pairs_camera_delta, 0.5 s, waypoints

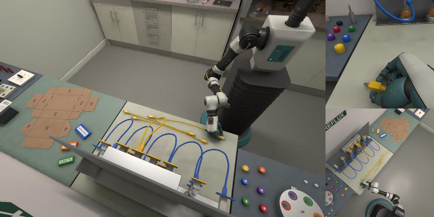R 353 172 894, 56 74 37, -55 67 -50, 10, tips 16 29 124, 15 64 125, 7 43 74, -10 40 66, -21 39 59. Base. Camera 1679, -4 -57 -82

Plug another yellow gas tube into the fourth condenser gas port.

position x=+2 y=+0 z=+0 rotation rx=+0.1 ry=+0.0 rz=+0.0 grip=-10 thumb thumb_x=-1 thumb_y=+8 thumb_z=-1 index index_x=+1 index_y=-9 index_z=-1 middle middle_x=+0 middle_y=+0 middle_z=+0 ring ring_x=+0 ring_y=+0 ring_z=+0 little little_x=+1 little_y=+0 little_z=+0
